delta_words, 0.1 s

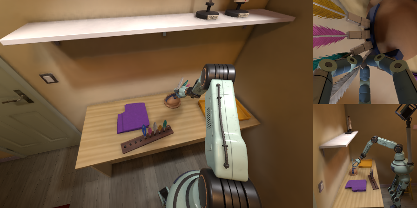R 182 702 748, -38 64 67, -78 17 -60, 9, tips 0 -13 146, 10 5 146, -12 6 146. Base. Camera 834, 0 76 66, 100 0 0

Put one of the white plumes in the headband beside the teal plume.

R right 0 close 9t499505497i498499499m506494496 B500500500
